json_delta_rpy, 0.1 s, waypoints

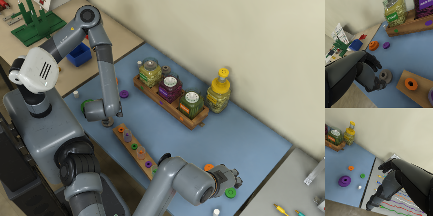R 338 -503 330, 0 0 -100, 100 0 0, 96, tips 17 -13 122, 29 106 123, 6 107 125, -18 107 121. L 281 68 56, 1 0 -100, -50 -87 0, 38, tips 17 -20 124, 26 -74 125, 6 -74 125, -13 -40 67. Base. Camera -1 -706 1207, 35 47 -81, 81 -58 1

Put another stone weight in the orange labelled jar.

{"right": {"position": {"x": -0.2, "y": 0.0, "z": -0.3}}, "left": {"position": {"x": 0.3, "y": -0.4, "z": 0.1}, "rotation": {"roll": 0.0, "pitch": -0.1, "yaw": -0.6}, "thumb": {"thumb_x": 0.1, "thumb_y": -0.8, "thumb_z": 0.0}, "index": {"index_x": -0.4, "index_y": 1.2, "index_z": -0.1}, "middle": {"middle_x": 0.0, "middle_y": 0.9, "middle_z": 0.0}, "ring": {"ring_x": -0.2, "ring_y": -0.1, "ring_z": -0.5}}}
